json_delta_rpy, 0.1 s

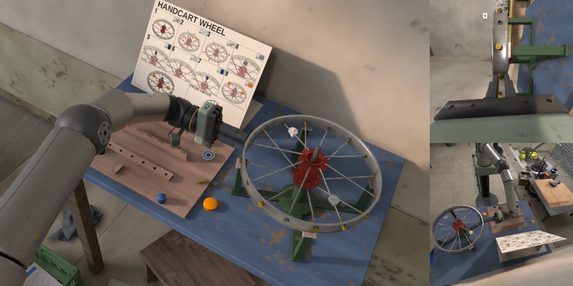R 724 -110 128, 4 -100 0, -9 -1 -100, 12. Camera 37 -334 916, 61 26 -75, 48 -87 9

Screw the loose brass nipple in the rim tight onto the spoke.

{"arm": {"position": {"x": -0.2, "y": -0.2, "z": 0.4}, "rotation": {"roll": 0.4, "pitch": -7.9, "yaw": -0.2}, "grip": 0.09}}
